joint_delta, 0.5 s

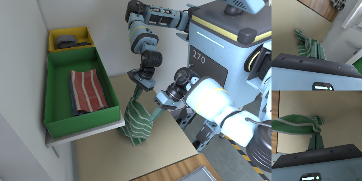R joints 115 16 -112 109 76 -70 -109, 442 -31 1005, 32 0 -95, 40 -91 14, 2. L joints 94 41 -91 131 46 -89 11, 437 141 1031, 59 0 -81, 80 18 58, 2. Torso joints 502. Base. Camera 670 521 1553, -29 -71 -65, -93 36 1

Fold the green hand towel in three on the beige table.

R462458485522471504616498 L461542466539498516511498 B500500500
